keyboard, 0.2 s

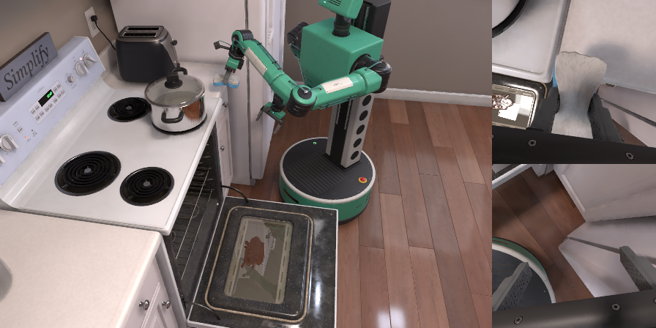R 81 1283 1683, -39 92 4, -77 -35 54, 110. L -113 899 1531, -39 92 5, 13 0 99, 37. Camera 1898, -2 68 73, 100 3 0

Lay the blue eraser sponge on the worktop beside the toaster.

L> a37 f4 w34 e4 x2
